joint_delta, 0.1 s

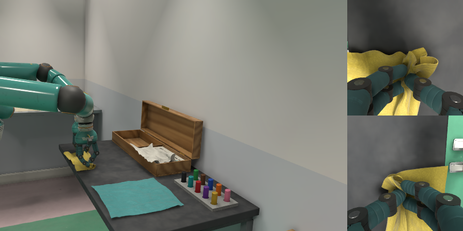R joints 90 46 -85 100 -100 72 75, 471 -88 27, 7 2 -100, -100 0 -7, 0, tips 0 -8 146, 12 2 147, -12 4 146. L joints 98 43 -94 93 -93 66 71, 491 80 26, 6 -1 -100, 100 -1 6, 0, tips 0 7 146, 12 -5 147, -12 -5 148. Torso joints 461. Base. Camera 143 -1377 508, 49 85 -19, 87 -48 6

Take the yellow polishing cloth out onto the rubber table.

R495500496497496500500501t500526485i500478488m500481490 L496499497494497499499500t500473484i500522488m500523487
